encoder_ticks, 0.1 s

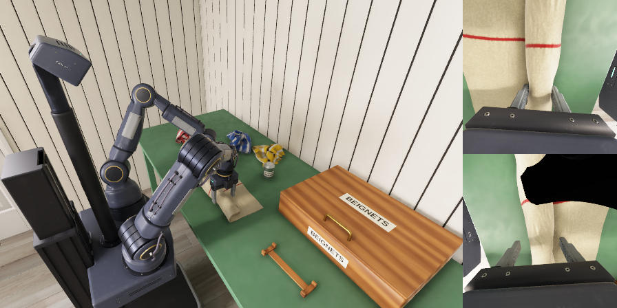R joints -8 34 18 102 -30 62 -46, 423 -79 47, -7 0 -100, 100 0 -7, 80. L joints -13 36 9 101 -25 60 -52, 423 89 30, -11 0 -99, -99 0 11, 44. Torso joints 408. Base. Camera 31 -784 794, 44 71 -55, 85 -53 -1
1952,2437,2255,3207,1701,2748,1526,80,1901,2453,2152,3200,1763,2731,1455,44,408,0,0,2048

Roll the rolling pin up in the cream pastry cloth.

1922,2398,2234,3282,1633,2649,1595,80,1927,2505,2163,3118,1813,2837,1406,40,408,0,0,2048
